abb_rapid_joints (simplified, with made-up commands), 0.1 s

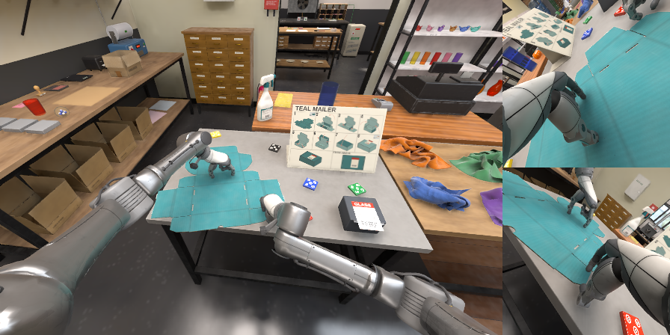R joints 26 28 -59 110 0 -66 54, 571 -32 14, 16 7 -98, 92 36 18, 16, tips 16 28 123, 18 74 124, 7 47 81, -11 43 72. L joints 55 26 -38 52 79 -63 -60, 781 169 18, 9 1 -100, -27 96 -1, 52, tips 11 -3 133, 16 -96 135, 6 -47 80, -11 -43 72. Torso joints 809. Base. Head 3 42. Camera 133 3 665, 74 4 -67, 5 -100 0
T_ROB_R: MoveAbsJ [26.5,27.9,-59.0,110.3,0.2,-65.9,54.3], v10, fine, tool0;
T_ROB_R: g_MoveTo 16.2;
T_ROB_R: Set_thumb [15.9,27.8,122.5];
T_ROB_R: Set_index [17.6,73.6,123.7];
T_ROB_R: Set_middle [6.6,46.9,80.6];
T_ROB_R: Set_ring [-10.8,43.5,71.8];
T_ROB_L: MoveAbsJ [54.5,25.7,-37.8,51.6,79.4,-63.0,-59.9], v10, fine, tool0;
T_ROB_L: g_MoveTo 52.3;
T_ROB_L: Set_thumb [10.9,-3.4,133.2];
T_ROB_L: Set_index [15.9,-96.4,135.3];
T_ROB_L: Set_middle [6.4,-47.4,80.5];
T_ROB_L: Set_ring [-11.2,-43.0,71.7];
Set_torso [809.5];
Set_base [0.0,0.0,0.0];
Set_head [2.9,42.4];

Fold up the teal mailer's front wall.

T_ROB_R: MoveAbsJ [26.8,27.0,-59.2,108.1,-0.1,-65.2,54.3], v100, fine, tool0;
T_ROB_R: g_MoveTo 16.5;
T_ROB_R: Set_thumb [15.6,28.1,122.5];
T_ROB_R: Set_index [17.6,73.7,123.7];
T_ROB_R: Set_middle [6.5,47.3,80.4];
T_ROB_R: Set_ring [-10.7,43.6,71.4];
T_ROB_L: MoveAbsJ [54.6,24.7,-37.2,48.1,80.8,-62.5,-63.0], v150, fine, tool0;
T_ROB_L: g_MoveTo 49.8;
T_ROB_L: Set_thumb [10.9,-4.8,133.7];
T_ROB_L: Set_index [16.6,-97.2,135.3];
T_ROB_L: Set_ring [-11.2,-43.0,71.8];
Set_torso [808.2];
Set_base [0.1,0.1,0.0];
